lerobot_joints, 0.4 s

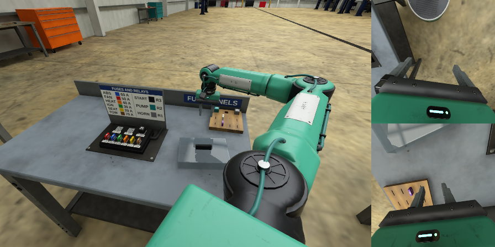R joints 80 101 -85 91 -88 85 -120, 380 -728 105, 0 1 -100, 94 34 1, 44. L joints 128 39 -97 108 -57 97 -111, 479 147 372, 0 0 -100, 0 100 0, 110. Torso joints 621. Base. Head -58 37. Camera 99 -76 576, 42 -68 -61, -85 -53 0
{"right_j1.pos": 80.2, "right_j2.pos": 100.9, "right_j3.pos": -84.7, "right_j4.pos": 91.2, "right_j5.pos": -87.7, "right_j6.pos": 85.4, "right_j7.pos": -119.7, "right_grip.pos": 40, "left_j1.pos": 127.6, "left_j2.pos": 38.7, "left_j3.pos": -97.5, "left_j4.pos": 107.7, "left_j5.pos": -57.3, "left_j6.pos": 96.7, "left_j7.pos": -110.9, "left_grip.pos": 100, "t1.pos": 621.2, "forward.pos": 0.0, "left.pos": 0.0, "turn_left.pos": 0.0, "pan.pos": -58.2, "tilt.pos": 37.2}

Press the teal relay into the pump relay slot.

{"right_j1.pos": 78.3, "right_j2.pos": 95.0, "right_j3.pos": -82.6, "right_j4.pos": 69.0, "right_j5.pos": -87.2, "right_j6.pos": 85.9, "right_j7.pos": -136.0, "right_grip.pos": 42, "left_j1.pos": 127.6, "left_j2.pos": 38.7, "left_j3.pos": -97.5, "left_j4.pos": 107.7, "left_j5.pos": -57.3, "left_j6.pos": 96.7, "left_j7.pos": -110.9, "left_grip.pos": 100, "t1.pos": 621.2, "forward.pos": 0.1, "left.pos": 0.0, "turn_left.pos": 0.0, "pan.pos": -58.2, "tilt.pos": 37.2}
